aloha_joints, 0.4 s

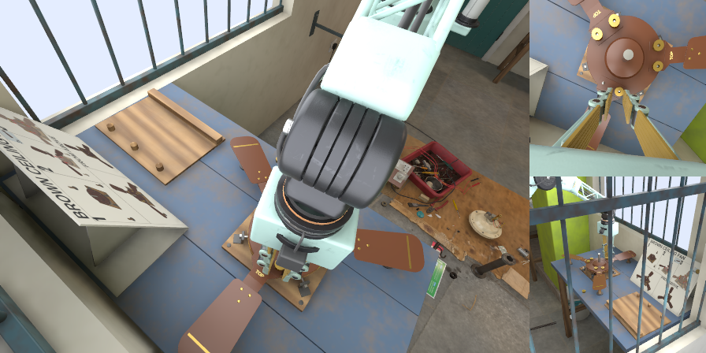R joints -10 65 60 0 56 -8, 1035 172 96, 0 0 -100, -31 95 0, 27. Torso joints 158. Camera 1220 198 610, -53 -27 -81, -59 80 12
[-0.169, 1.129, 1.044, 0.002, 0.970, -0.145, 0.15, 0.158]

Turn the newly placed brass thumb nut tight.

[-0.174, 1.090, 1.142, 0.001, 0.907, -0.138, 0.15, 0.158]
